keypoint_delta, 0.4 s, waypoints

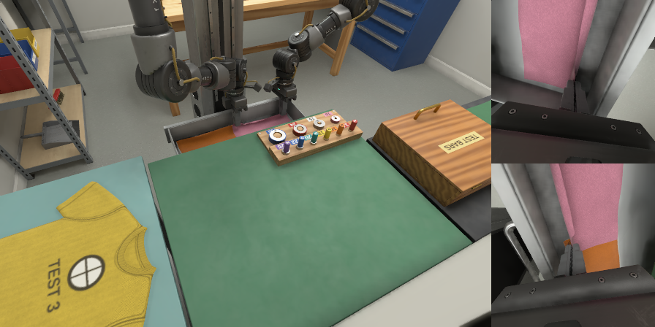R -17 662 768, 6 99 -14, 42 -16 -89, 2. L 170 674 853, 7 99 -14, -41 16 90, 2. Base. Camera 1406, 2 76 65, 100 -2 0

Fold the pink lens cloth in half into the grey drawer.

R495499505498502503501500495 L500500506497501505501500497 B500500500
